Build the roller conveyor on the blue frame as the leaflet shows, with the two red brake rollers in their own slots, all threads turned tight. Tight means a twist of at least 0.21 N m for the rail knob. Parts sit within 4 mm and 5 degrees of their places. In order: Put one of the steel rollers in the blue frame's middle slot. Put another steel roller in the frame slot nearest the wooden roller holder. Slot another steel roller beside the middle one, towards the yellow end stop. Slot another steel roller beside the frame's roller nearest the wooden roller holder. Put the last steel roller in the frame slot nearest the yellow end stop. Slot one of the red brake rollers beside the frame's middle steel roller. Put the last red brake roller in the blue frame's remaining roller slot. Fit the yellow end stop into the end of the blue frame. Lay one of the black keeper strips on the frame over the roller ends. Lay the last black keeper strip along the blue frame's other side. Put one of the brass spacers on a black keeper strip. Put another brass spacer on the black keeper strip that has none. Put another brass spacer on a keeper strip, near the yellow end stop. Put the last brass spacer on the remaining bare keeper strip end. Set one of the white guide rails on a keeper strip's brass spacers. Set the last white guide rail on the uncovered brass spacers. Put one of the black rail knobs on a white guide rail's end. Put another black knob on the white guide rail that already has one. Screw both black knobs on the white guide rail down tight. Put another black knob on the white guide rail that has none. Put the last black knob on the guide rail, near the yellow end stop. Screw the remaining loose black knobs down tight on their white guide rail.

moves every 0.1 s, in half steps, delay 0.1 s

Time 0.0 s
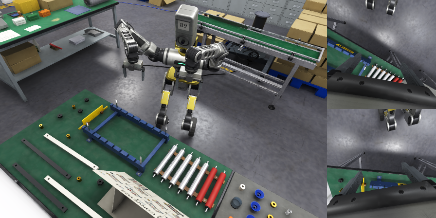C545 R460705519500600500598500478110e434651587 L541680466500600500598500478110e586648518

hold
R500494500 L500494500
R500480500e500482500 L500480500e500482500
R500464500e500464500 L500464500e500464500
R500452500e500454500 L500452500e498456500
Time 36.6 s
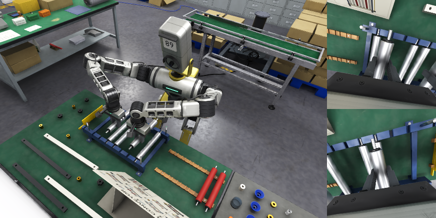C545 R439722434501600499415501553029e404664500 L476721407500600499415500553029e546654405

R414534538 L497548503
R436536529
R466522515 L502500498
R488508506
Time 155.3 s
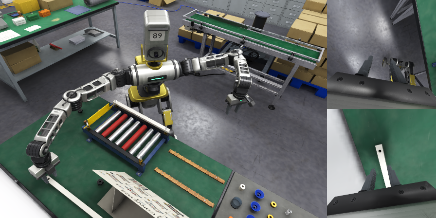C545 R380736359494599491550511586032e394680435 L607709455500600500406500466048e615661526

R524574483
R520578486
R506556493500502500500
R500530498
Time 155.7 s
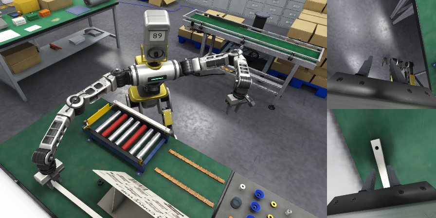C545 R383749356495600492550510586032e399687431 L607709455500600500406500466048e615661526

R500512500
R500502500
hold
hold
R500504500500500500468
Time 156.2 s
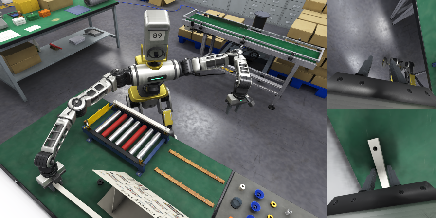C545 R383752356495600491551510586032e400688431 L607709455500600500406500466048e615661526

hold
hold
hold
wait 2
R477472509
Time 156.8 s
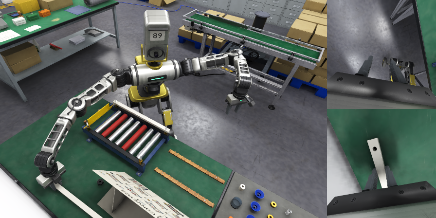C545 R383752356495600491551510586022e400688431 L607709455500600500406500466048e615661526

R452442522
R427424535
R414422544
R408420551
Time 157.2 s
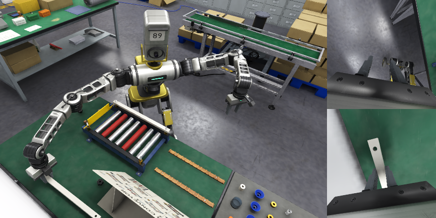C545 R369738363495600492551510586021e392682437 L607709455500600500406500466048e615661526

R414420554500498500500
R424420555500492498500
R438424556502484498500
R461436553502482498500e472476535
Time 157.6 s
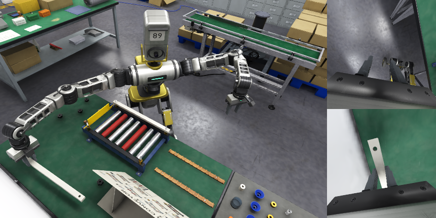C545 R353721375496600492545509589021e385676444 L607709455500600500406500466048e615661526

R484450545502482500500e468484542
R508462539502484500500
R525472534502484498500
R548480531503478497500
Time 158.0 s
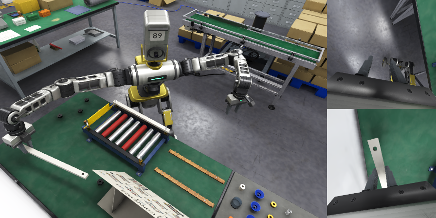C545 R353712384497600493533508594021e378675453 L607709455500600500406500466048e615661526

R571488528505472497500
R592494527505468497500
R605498526507464497500
R614502522507460497500
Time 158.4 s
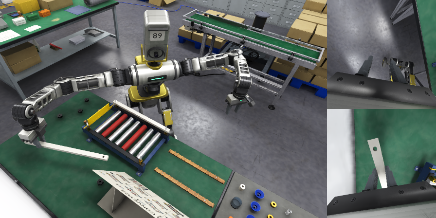C545 R371711389498600496511504599021e374680460 L607709455500600500406500466048e615661526

R623504518507460497500
R628506515505466497500
R633506512504472499500
R634508506502482498500e521470470
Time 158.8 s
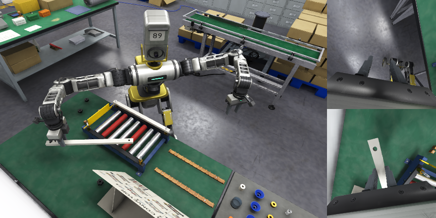C545 R397712392498600499485501599021e375679458 L607709455500600500406500466048e615661526

R635510502e527468463
R633508499e537466453
R634512497e547466445
R634512496e556464443
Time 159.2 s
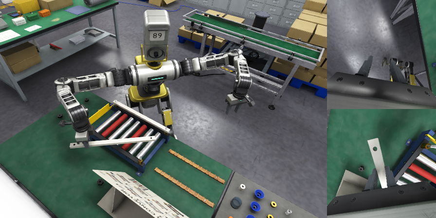C545 R425714392498600499482501598021e382672448 L607709455500600500406500466048e615661526

R636512496e565466441
R636510496e573468441
R636506498e581472442
R635502502e588472448
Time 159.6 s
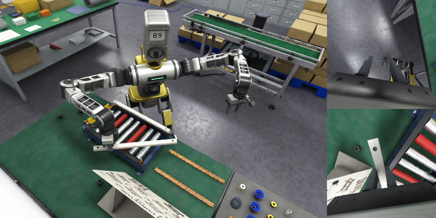C545 R453715391498600499482501598021e397665436 L607709455500600500406500466048e615661526

R636500506e595472454
R637496512
R636492516
R631486521
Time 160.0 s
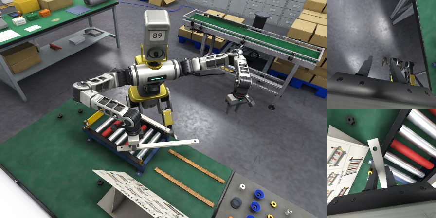C545 R481715393499600499482501598021e418660427 L607709455500600500406500466048e615661526

R629482527
R626478531
R625476535
R619478537
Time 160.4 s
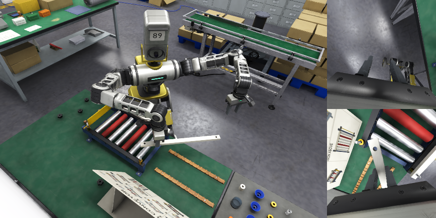C545 R509710399499600499482500598021e442657425 L607709455500600500406500466048e615661526

R609482537
R575494531
R542502522
R516504510
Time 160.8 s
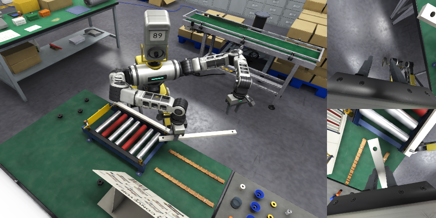C545 R525709406499600499482501598021e457656427 L607709455500600500406500466048e615661526

hold
hold
R498498500502500498500
hold
